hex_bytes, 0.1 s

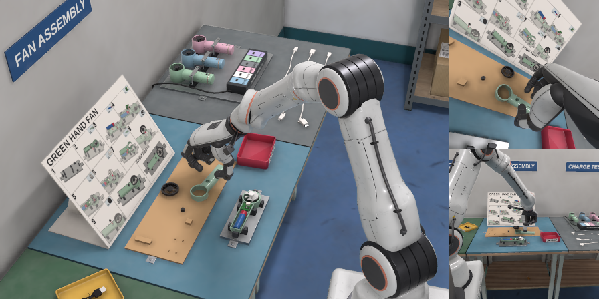R -71 1181 1302, 0 100 0, -87 0 50, 21, tips 23 37 155, 24 97 156, 9 62 105, -14 57 93, -30 56 84. Base. Camera 2018, -2 64 77, 100 2 0

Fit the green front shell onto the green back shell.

7FF7FD825800800800D89800800800800800800800800800800800800800800800800800800
